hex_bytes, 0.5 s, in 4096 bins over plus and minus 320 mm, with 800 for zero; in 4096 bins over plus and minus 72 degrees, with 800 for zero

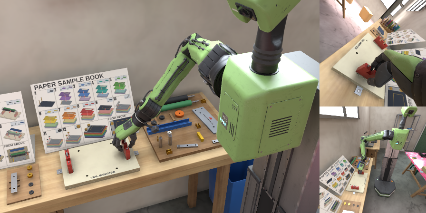R -155 996 1106, -7 98 19, -96 -1 -29, 24, tips 14 27 125, 23 66 125, 6 66 125, -10 41 65. Base. Camera 1052, -1 58 81, 100 1 0

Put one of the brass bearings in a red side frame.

7D18036F78AC71B86AC01806801800800800800800800800800800800800800800
